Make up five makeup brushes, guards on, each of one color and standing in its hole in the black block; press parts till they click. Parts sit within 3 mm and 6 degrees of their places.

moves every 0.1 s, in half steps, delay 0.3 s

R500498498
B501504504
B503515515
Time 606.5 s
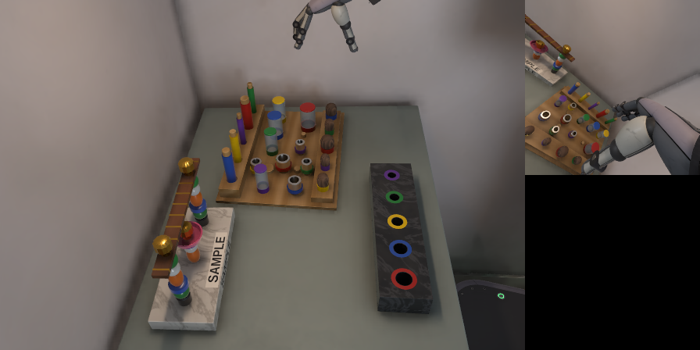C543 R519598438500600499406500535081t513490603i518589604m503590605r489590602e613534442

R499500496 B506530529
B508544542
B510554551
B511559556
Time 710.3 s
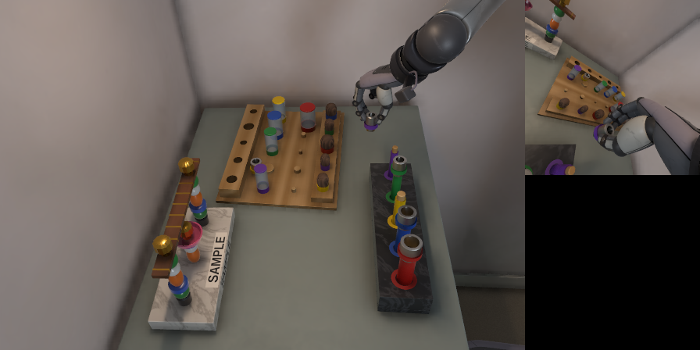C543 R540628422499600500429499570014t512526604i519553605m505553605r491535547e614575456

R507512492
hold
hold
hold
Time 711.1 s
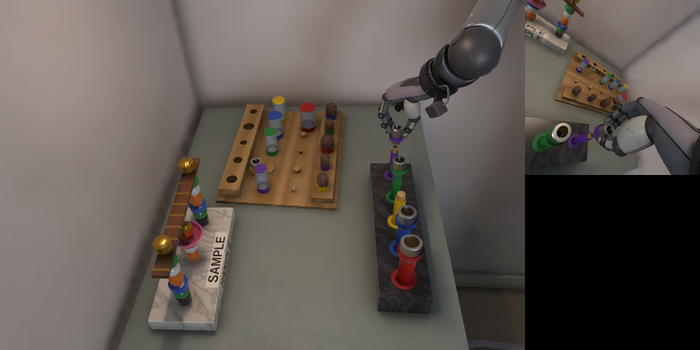C543 R549631415500600500430500571014t512526604i519553605m505553605r491535547e615575456

R500510497
R500510497m500493498
R500512497
R500512497
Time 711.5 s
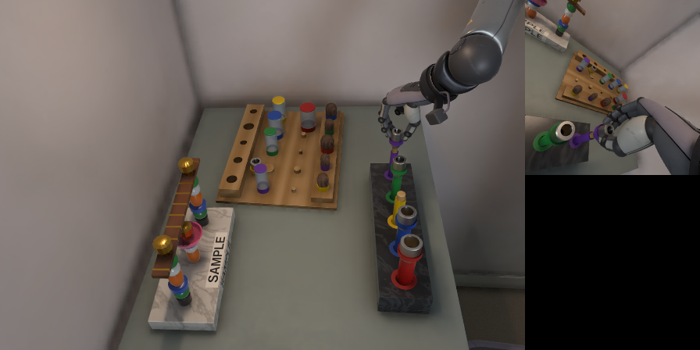C543 R549633415499600502430498571014t512526604i521551605m505553605r491536547e613575455

R500514497
R500516497
R500518500
R500518500499500498500
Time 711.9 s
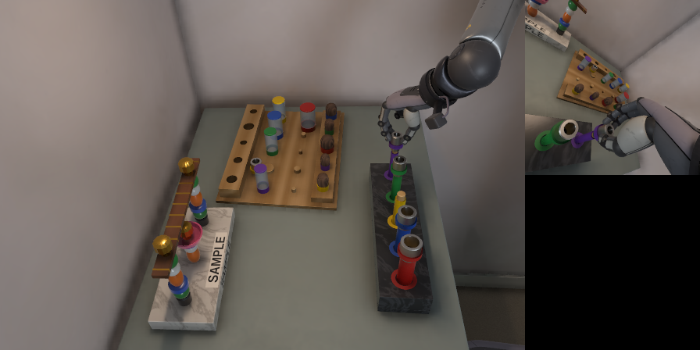C543 R549635415499600502430498571014t512526604i521551605m505553605r491536547e612575455

R501520502
R503526500499500496500
R501530502t502512497e494516502
R501534502498500494500
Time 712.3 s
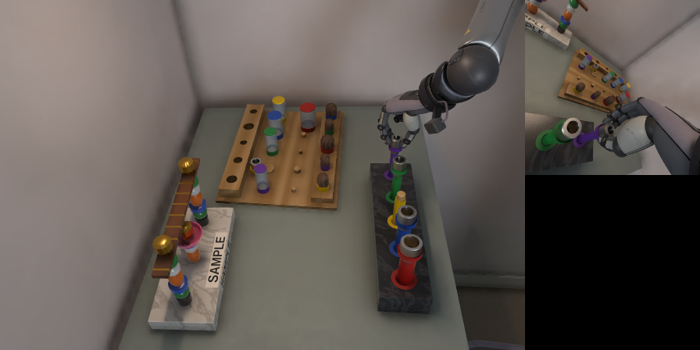C543 R549637415499600502430498571013t511526604i520551605m505553605r491536547e612576455

hold
hold
hold
hold
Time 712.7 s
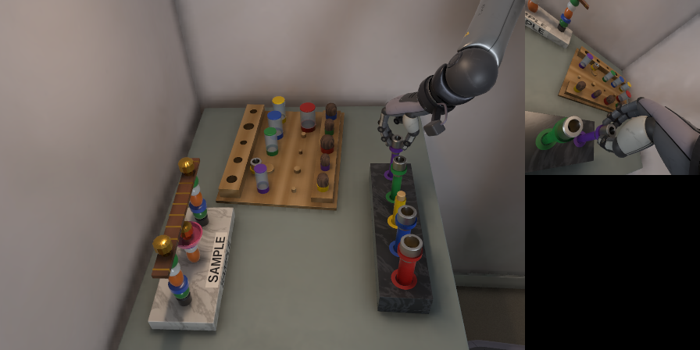C543 R549638415500600502430498571013t511525604i520549604m505552603r491536547e612577455

R502520499499502498500
R500512497t502511497i499497499m500497500
R500506497500500500500t501504499i500499500m500499500
R499500496t500499500i500501500m500501500
R500500497500500500500t500498500i500502500m500502500
Rt500497500i500504500m500503500
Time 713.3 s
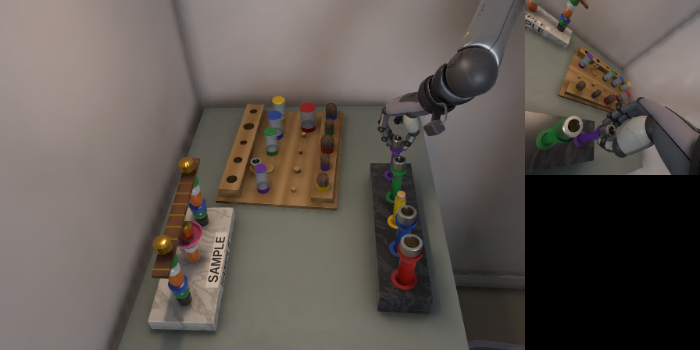C543 R549638415499600501430498572014t512524604i520549604m505551603r491536547e612577456

Rt500496500i500505500m500504500
R499498498t501495500i500508501m500507502r500499504
R496484498t501497500i500507501m501509503
R492468499501498502500t501498500i500506501m501510503r500499504
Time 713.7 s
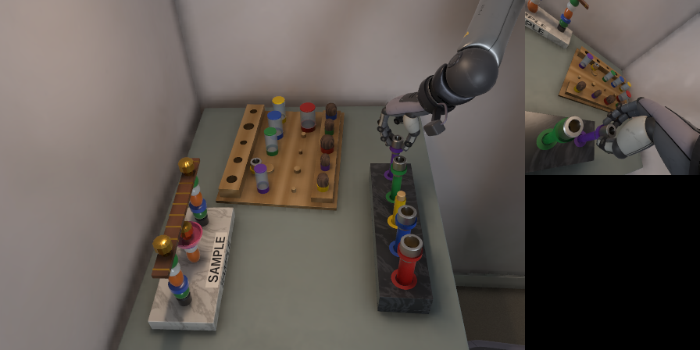C543 R549638415499600501430499571018t512522604i520552604m505553602r491536547e612577455

R474452505501492502500m501505501r500499504
R450446512501486502500m500499500r500499504
R418458523501478502500
R389478532502472503500
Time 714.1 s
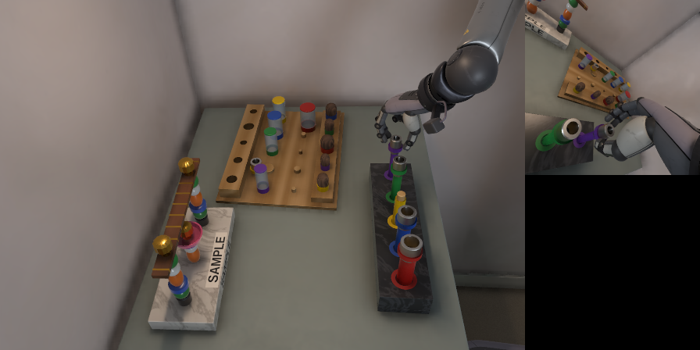C543 R548636415499600501430498571031t512518604i520560605m505562605r491535551e612576455

R370504536504468505500e459502488
R363524539502466506500r500500501
R361538541502464506500
R361546541502464506500
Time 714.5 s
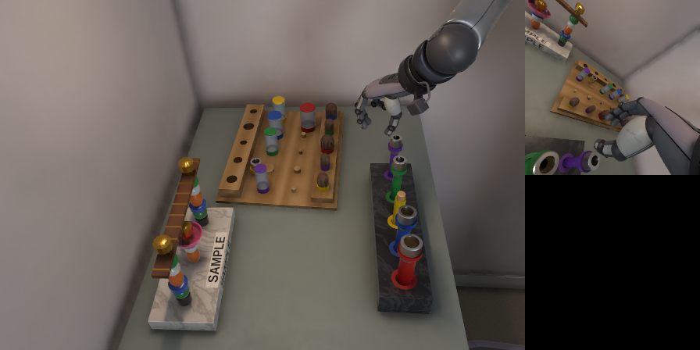C543 R538629418498600502423498564032t513517604i520561605m505562605r491534555e611574454

R363552539503464508500
R364558538503464508500
R370562536503466508500e421542461
R377566536502468506500e421554457
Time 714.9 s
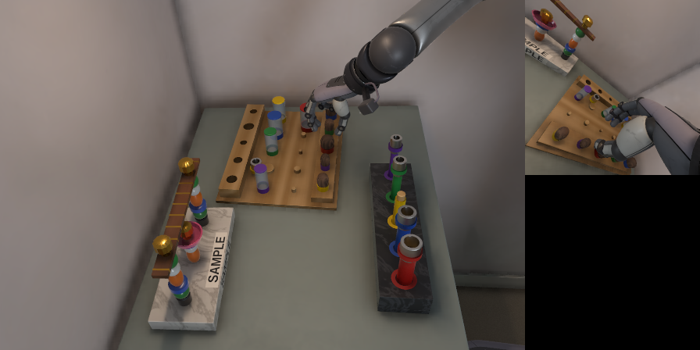C543 R515634425496600502413495548031t513517604i520561605m505561605r491534556e601575451

R395566530502472506500
R413564524502476506500
R442556516
R464544509502490503500
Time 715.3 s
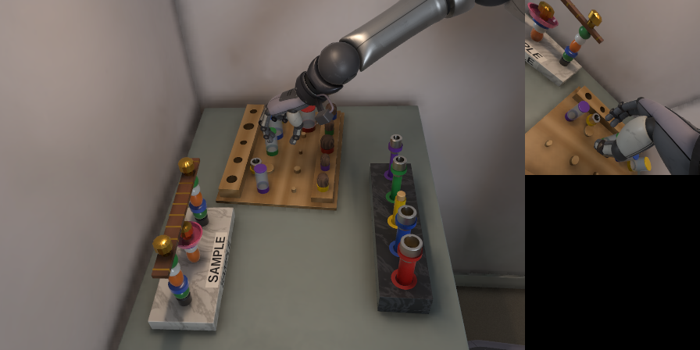C543 R494643431493600502405493531031t513517604i520561605m505561605r491534556e589580445

R485528503
hold
hold
hold
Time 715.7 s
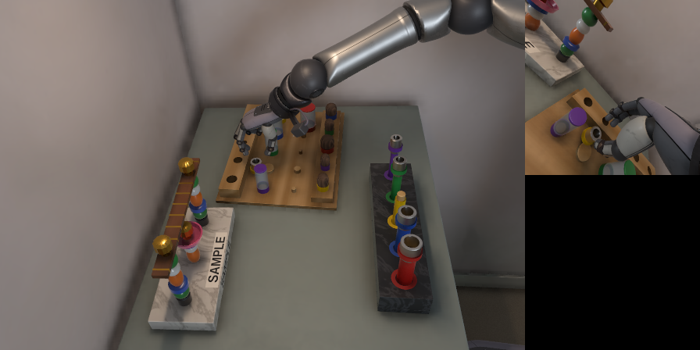C543 R482653435491600502403491520031t513517604i520561605m505561605r491534556e580588439

R500500497
hold
hold
R502508499498500501500
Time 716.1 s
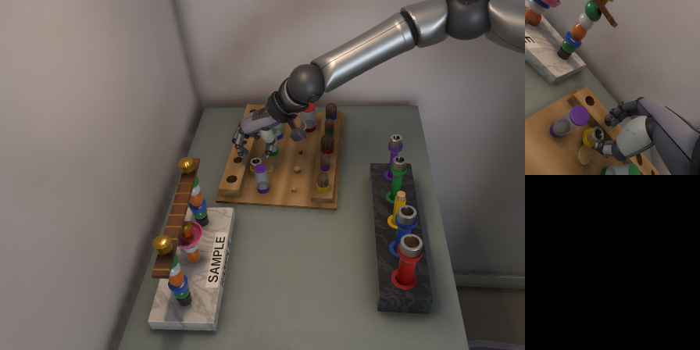C543 R481655435490600502402490519031t513517604i520561605m505561605r491534556e579590438

R502516499
R502524499
R502524499t500504500i500496500m500496500
R502520496i500495500m500495500
R502514496t500504500i500495500m500495500
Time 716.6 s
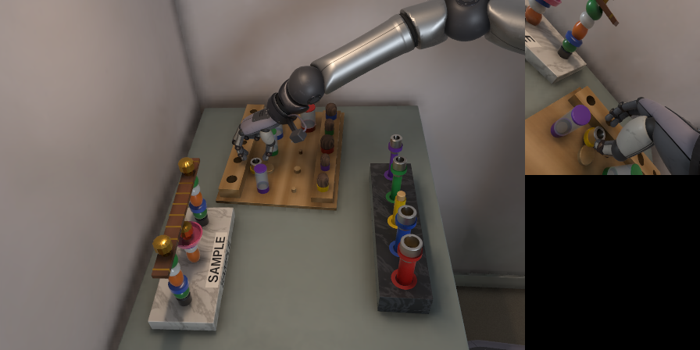C543 R481656435490599502402490519031t513517604i520561605m505561605r491534556e579590438

Rt500504500i499495500m500495500
hold
Rt500499500i500499500m500499500
Rt500504499i500498499m500499499r500500499
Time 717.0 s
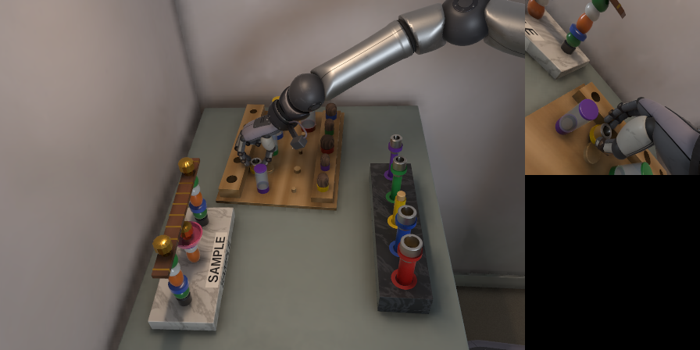C543 R481660435490599502402490519023t513521604i520557605m505557605r491534556e578592437

Rt501509498i500497499m500497499r500500497
R502496499t501511497i499496498m500495498
R502484499i499496499
R503466498i499494499m500494498r500500498
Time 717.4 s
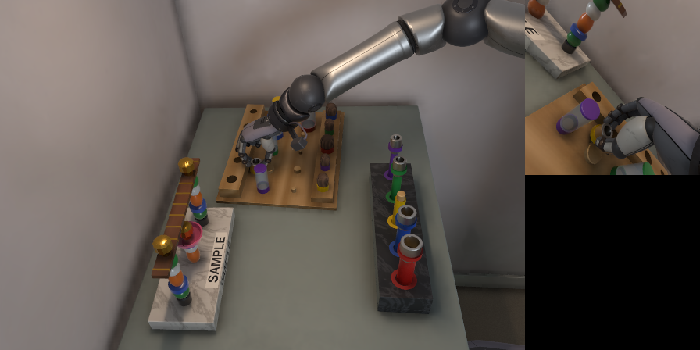C543 R481660435490599502402490519021t513521604i520555605m505555605r491534555e578592437

R508440494500498500500r500500498
R515418487r500500498e525464521
R529398476500494500500t500510498r500500498
R545390464500490500500
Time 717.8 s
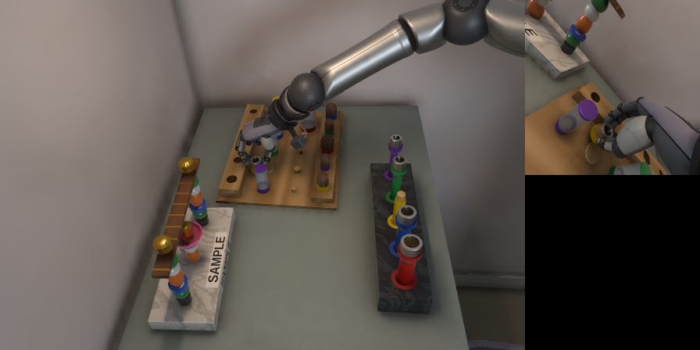C543 R481660435490599502402490519019t513523604i520555605m505555605r491534553e579591437

R566396448500486500500r500501498
R584412435500482500500
R597434426500480500500
R605454420500478497500r500501498e571478539
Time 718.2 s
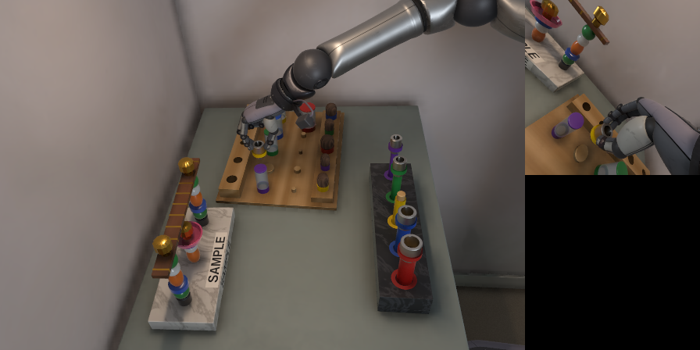C543 R485645432490599501402490517019t513523604i520554605m505554605r491534550e584584442

R609466415500478497500
R611472411499476498500
R611476411499476498500
R612478412499476498500
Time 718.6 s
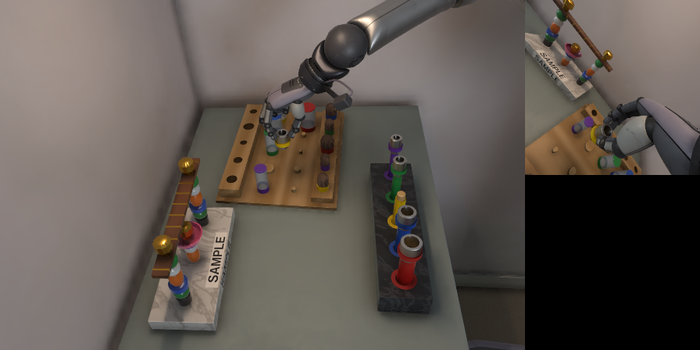C543 R499632421489599501401489507019t513523604i520554605m505554605r491535548e595576448

R612480412499476498500
R612484412500476500500e545506517
R610490414500476500500e538508514
R604496418500478497500e528508511
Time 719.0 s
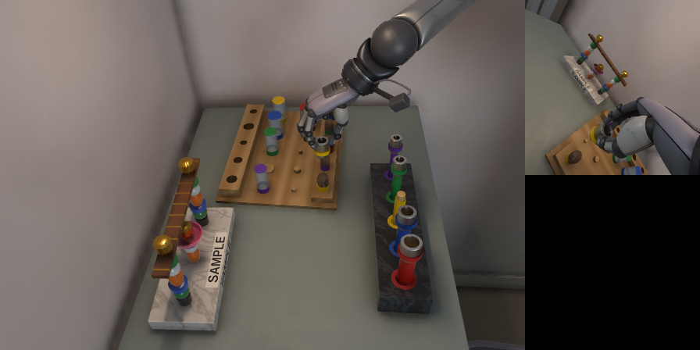C543 R517628408490599499401490494019t513523604i520554605m505554605r491536547e605575453

R591504428500480497500
R575512440499484498500
R552520456500488500500
R533524473
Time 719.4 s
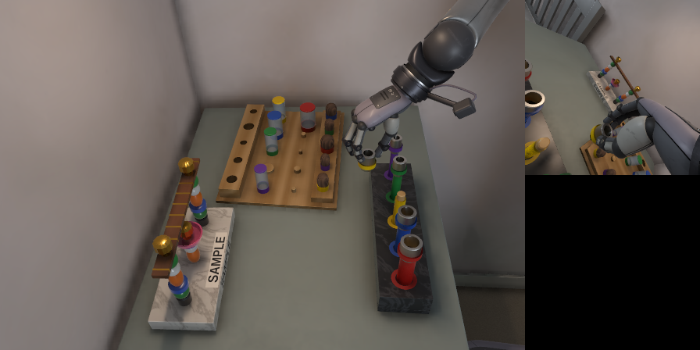C543 R534626394490599498402489481019t513523604i520554605m505554605r491536547e612576455

R517520485
R507510492499498498500
hold
R500500497
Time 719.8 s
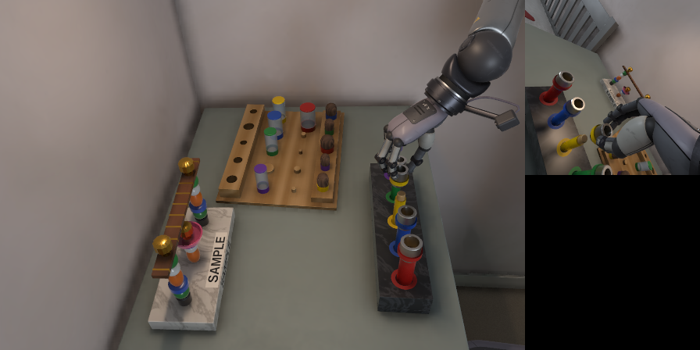C543 R544629386490599497404490474019t513523604i520554605m505554605r491536547e613577456

hold
hold
R500504497502500499500t501513496
R500510497i499494498
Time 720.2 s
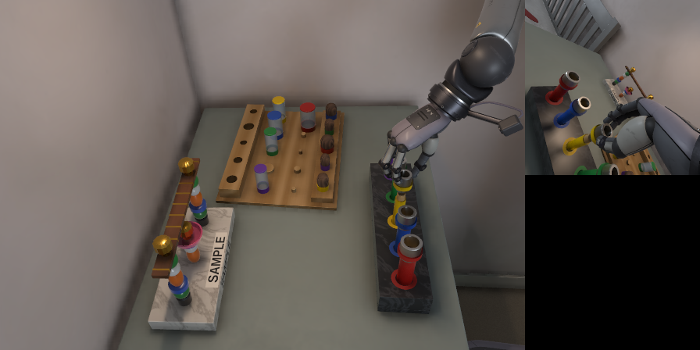C543 R545630386491599497404490473019t513523604i520554605m505554605r491536547e613577456

R500516497t502515496i499493498m499493498
R499518498
R500518497
R500516497t501514496
R500516497
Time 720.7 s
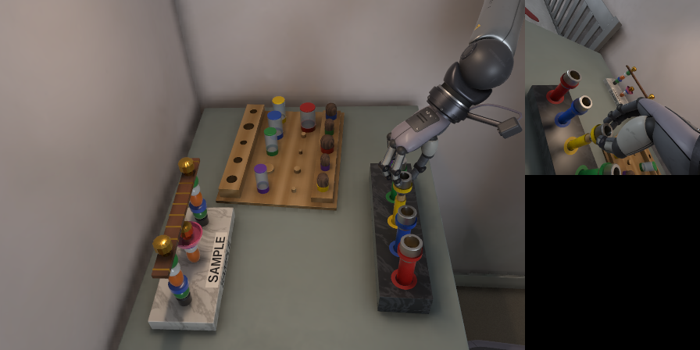C543 R545631385491600497404491473018t513523604i520554605m505555605r491536547e612577456

R500516497502500499500
R499518498502500493500
R497520500503500488500
R498524501504500482500
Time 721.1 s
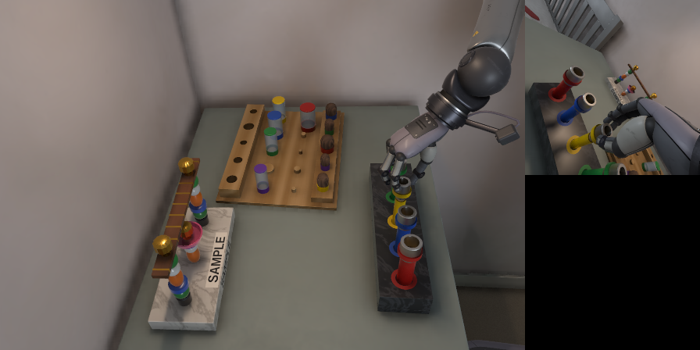C543 R545634385491600497404491473018t513523604i520554605m505554605r491536547e611578456

R498528501505500479500
R500534503504500482500
R498534504
R500532503
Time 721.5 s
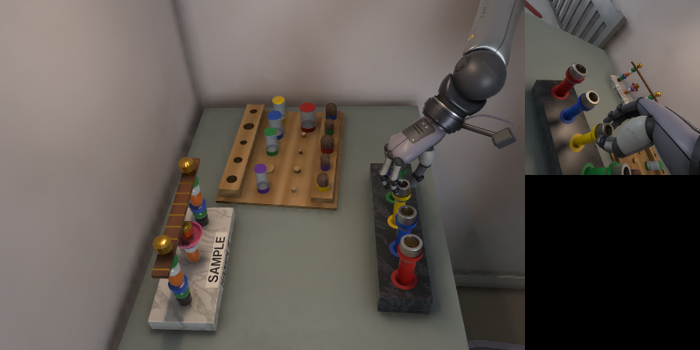C543 R545636385496600498404495473018t513524604i520554605m504554605r491536547e609577455

hold
hold
hold
R503520500
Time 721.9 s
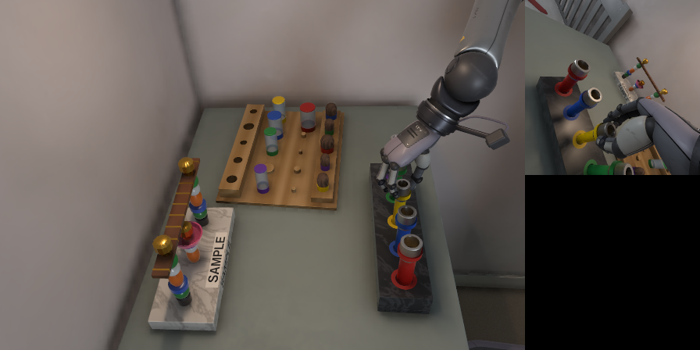C543 R545638386501600500404501472018t513522604i520552605m504553603r491536547e607576454

R503512500500502497500t501511497i499495499m500496500
R502506499502502499500t500504499i500498500m500498500
R502500499t500499500i500501500m500501500
R500500497500500500500t500498500i500502500m500502500
Rt500497500i500504500m500504500
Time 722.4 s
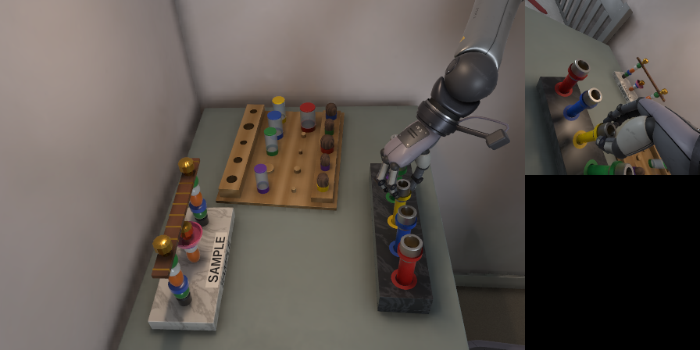C543 R545638385501600500404501473018t513522604i520552605m504553603r491536547e607576453

Rt500496500i500505500m500505500
R500498497i500508500m500508501r500499504
R500484500i500509500m501509502r500498505
R495470504i500505500m501505502r500498506
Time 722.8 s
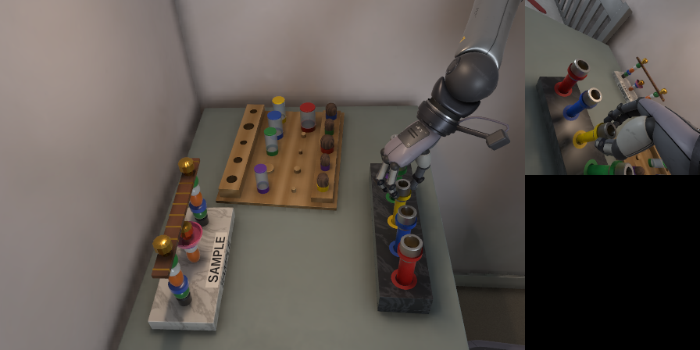C543 R545638385501600500404501473024t513519604i520555605m504555603r491536547e607576454

R480458517i500501500r500499504
R462456536r500500503
R438472561501500502500r500500502
R419492579501498502500
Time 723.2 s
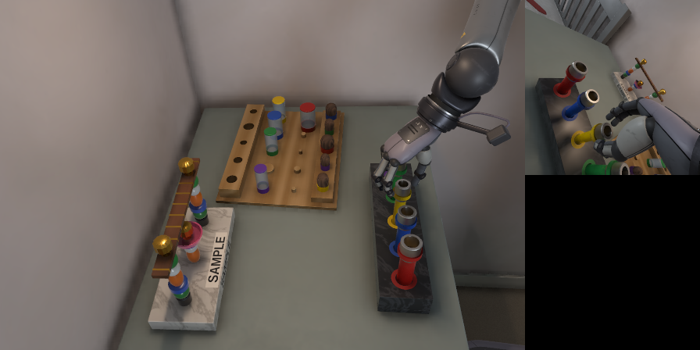C543 R544635386501600500404501473035t513516604i520564605m505564605r491534552e608575454

R409516592r500500501e494522505
R405534597501498502500e484524502
R410550594e474528499
R417562586501498502500
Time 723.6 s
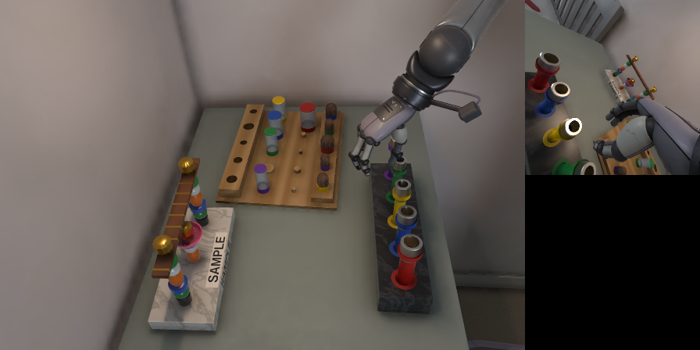C543 R535631396501600500404501472034t513516604i520563605m505563605r491534555e610575454

R433570567
R450572550
R470562530
R485548516
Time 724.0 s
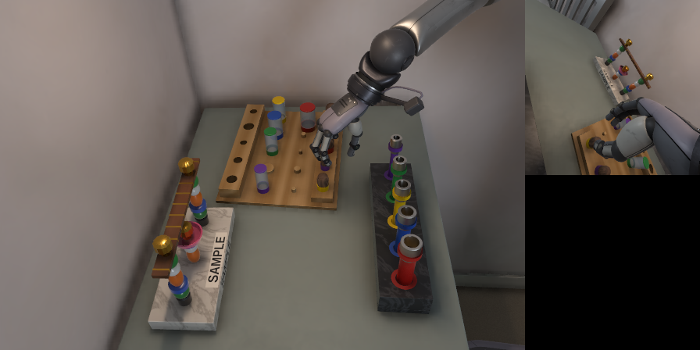C543 R520639411501600500404501471034t513516604i520563605m505563605r491534555e606579454

R494530505
hold
hold
hold
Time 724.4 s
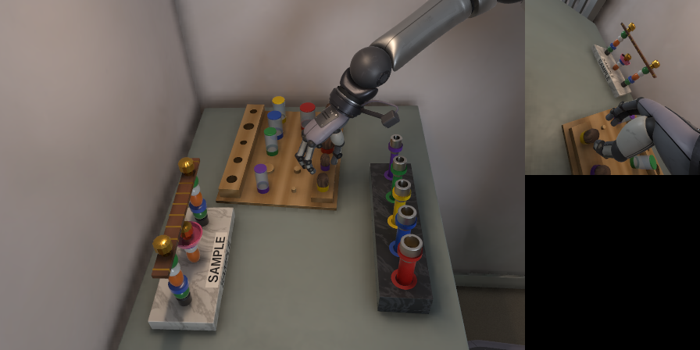C543 R515649416500600500404501471034t513516604i520563605m505563605r491534555e601582453

R502498499
hold
R502502499
R503512498
R503522498
R503526498
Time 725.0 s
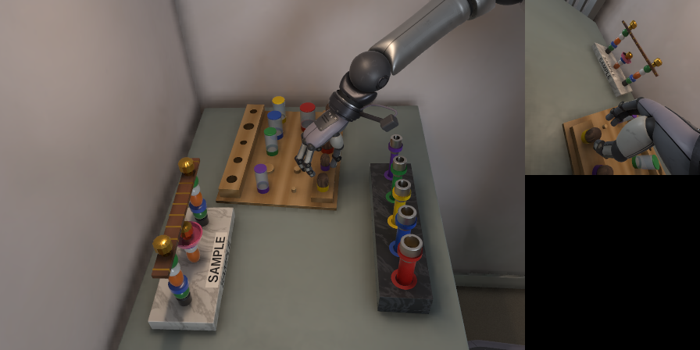C543 R515650416500600500404500471034t513516604i520563605m505563605r491534555e601583453

R500526497
R500526497
R500522497t500508500i500492500m500492500
R502518499t500502500i500499500m500499500
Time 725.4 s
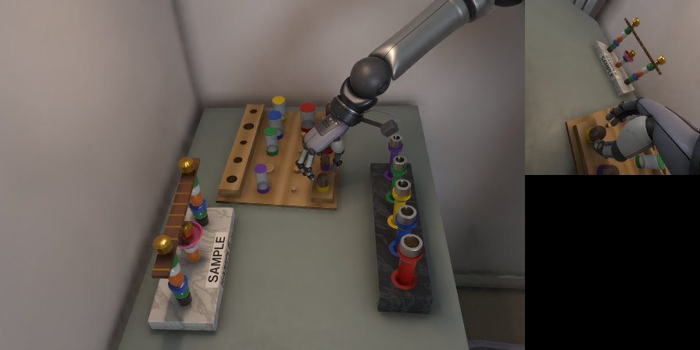C543 R515654416500600500404500471034t513516604i520563605m505563605r491534555e600583453

Rt500506499i500498500m500497499r500500499
Rt500503500i500496500m500495500r501500500
Ri500496500m500496500r500500501
Rt500502501i500496501m500496501r500500501
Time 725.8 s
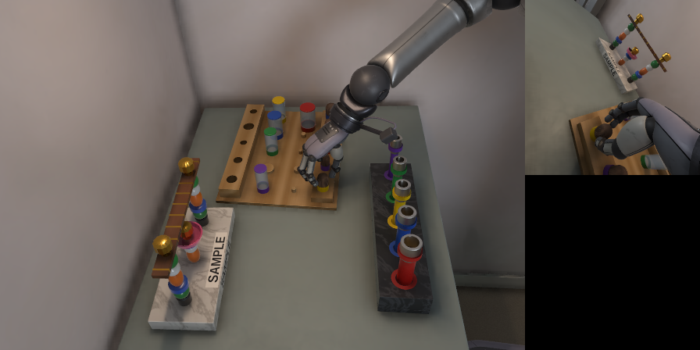C543 R515657416500600500404500471027t513520604i520559605m505560605r491534555e599585452

Rt500503500i500497500m500497500
Rt500502500i500499500m500499500r500500499
R500492497t500506498i499498499m500498499r500500498
R500478497t501510497i499496499m500496498r500500497
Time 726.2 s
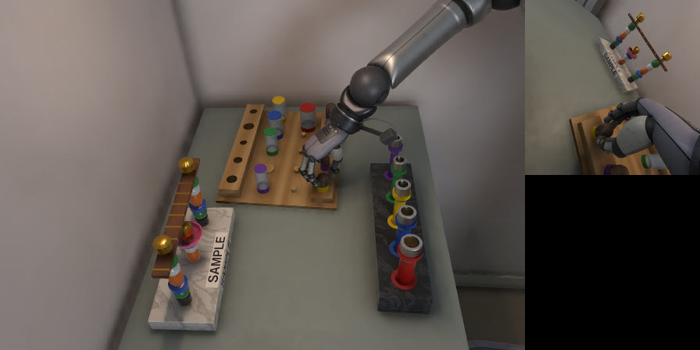C543 R515658416500600500404500471021t513523605i520556606m505556605r492534556e599585452

R504456495e518492507
R510430490t501510497i499494498m500494498r500500498
R522410479r500500498
R534394465500502500500r500500498
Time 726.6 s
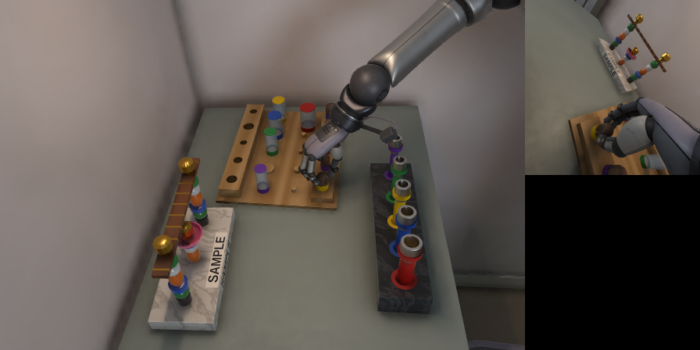C543 R515656416500600500404500471018t513524604i520555605m505555605r492534553e599584452

R548390450500504500500r500500498
R560396436
R570406426500506500500r500500498e534474505
R578418420500506500500
